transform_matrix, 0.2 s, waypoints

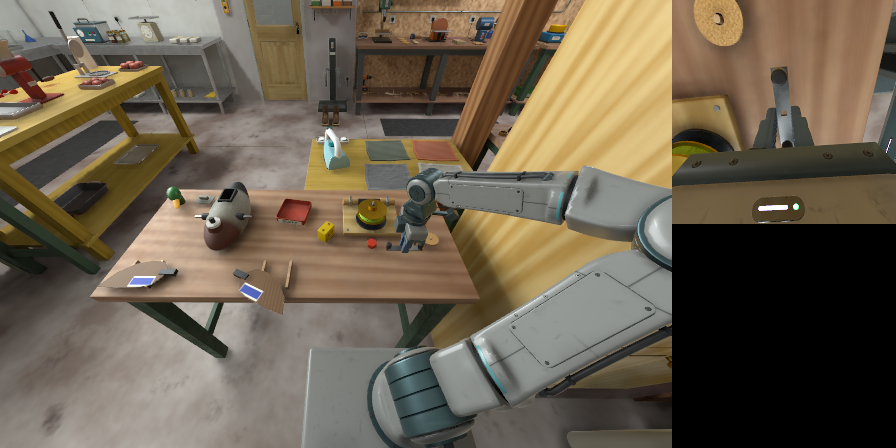R 435 -54 60, 0 0 -100, -100 1 0, 17. Camera 18 151 601, 68 0 -73, 1 -100 0
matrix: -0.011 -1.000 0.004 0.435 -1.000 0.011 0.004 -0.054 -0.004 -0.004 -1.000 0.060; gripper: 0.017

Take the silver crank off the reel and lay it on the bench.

matrix: -0.009 -1.000 0.003 0.434 -1.000 0.009 0.006 -0.054 -0.006 -0.003 -1.000 0.016; gripper: 0.000
